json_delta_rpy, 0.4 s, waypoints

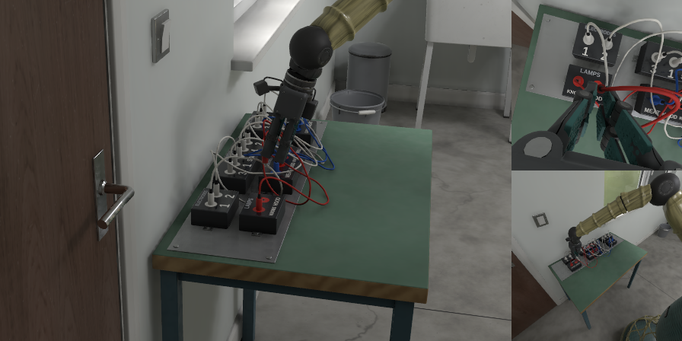R 884 13 161, 27 -1 -96, -18 -98 -4, 12. Camera 845 1581 802, 5 -91 -40, -100 -6 2

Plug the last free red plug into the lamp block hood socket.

{"arm": {"position": {"x": -0.6, "y": 1.9, "z": -61.6}, "rotation": {"roll": -2.3, "pitch": -2.0, "yaw": 2.3}, "grip": 0.00}}
